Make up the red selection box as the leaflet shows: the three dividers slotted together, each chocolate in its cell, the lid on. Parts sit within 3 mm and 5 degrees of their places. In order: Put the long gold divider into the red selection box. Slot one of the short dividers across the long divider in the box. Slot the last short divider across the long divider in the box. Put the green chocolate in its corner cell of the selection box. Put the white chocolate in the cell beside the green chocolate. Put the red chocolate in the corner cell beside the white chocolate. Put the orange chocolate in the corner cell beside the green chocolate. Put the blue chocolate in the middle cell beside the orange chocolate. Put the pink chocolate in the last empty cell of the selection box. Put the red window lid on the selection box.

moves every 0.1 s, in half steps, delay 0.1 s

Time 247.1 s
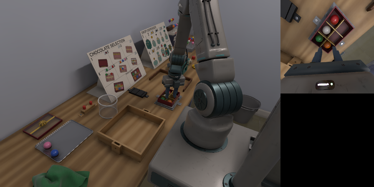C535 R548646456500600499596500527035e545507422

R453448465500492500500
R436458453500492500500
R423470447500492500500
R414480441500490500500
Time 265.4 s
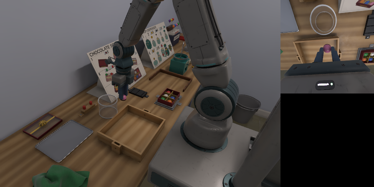C535 R487628427500600499550501586025e522498390

R590498558
R592500559
R592500559
R592500559
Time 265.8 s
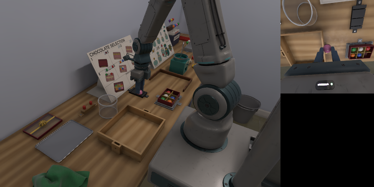C535 R507628439500600499550501586025e530496397

R592502559
R592504559
R591504561
R591504561
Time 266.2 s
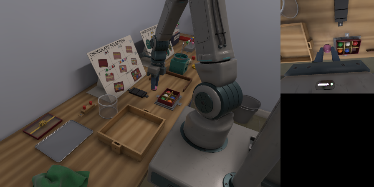C535 R526629452500600499550501586025e538497404

R591506561
R590510558
R588518559
R584528558503500499500
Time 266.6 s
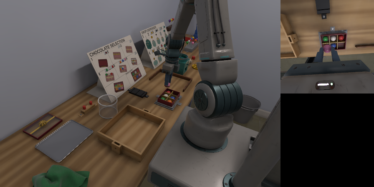C535 R547631466500600499550501586025e548501415

R572542550
R555550538
R530552523
R511550510
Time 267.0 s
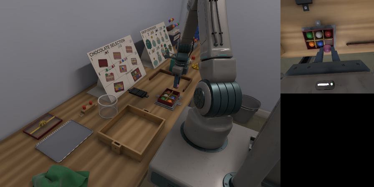C535 R559640474500600500550500586025e553507424

R503544503
R500540500
R501534498
R500528500
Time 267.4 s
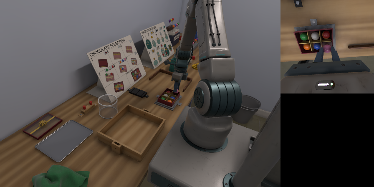C535 R559650475500600500550500586025e554514432

R500516500
hold
hold
hold
R500500500500500500510
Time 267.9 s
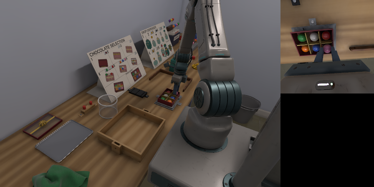C535 R559652475500600500550500586025e555515434

hold
hold
hold
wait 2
R500486500
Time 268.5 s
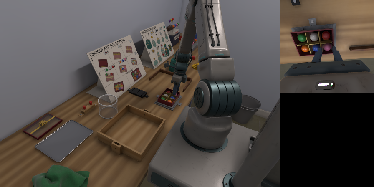C535 R559652475500600500550500586035e555515434

R498470499
R495462496
R487462494
R463466485
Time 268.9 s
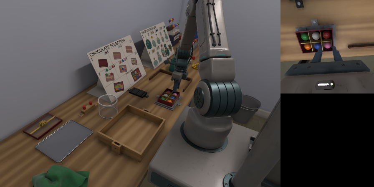C535 R559646474500600500550500586035e554512430

R436470476
R414474467
R405474464500498500503
R401476462
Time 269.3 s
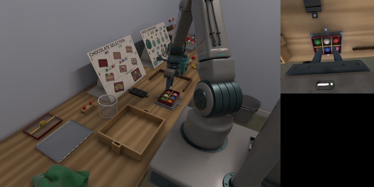C535 R542639468501600500550500587038e544506421

R401478462
R400480460e445488458
R399480462
R399484462498498499500
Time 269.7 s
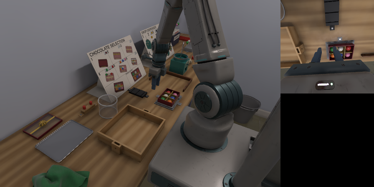C535 R524635461501600500550499587038e536503414

R401486462
R402488460
R400488458
R398490457499498502500
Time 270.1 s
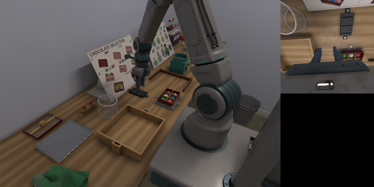C535 R503632452501600500549500587038e526502406

R400492460499498502503
R400492460
R400494458
R400496458
